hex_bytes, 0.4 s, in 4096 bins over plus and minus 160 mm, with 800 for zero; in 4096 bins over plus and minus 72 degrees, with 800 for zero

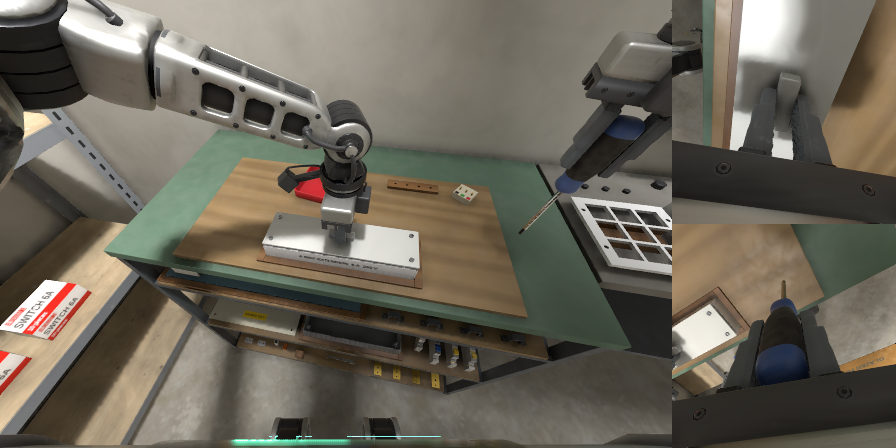R 315 184 253, 0 100 0, 88 0 -47, 29. L 11 374 289, 0 100 0, 19 0 98, 15. Base. Head 0 50. Camera 449, 0 77 64, 100 0 0

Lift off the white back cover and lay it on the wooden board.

800800800800800800FFF7FE8017A4800800800FFF800800800800800
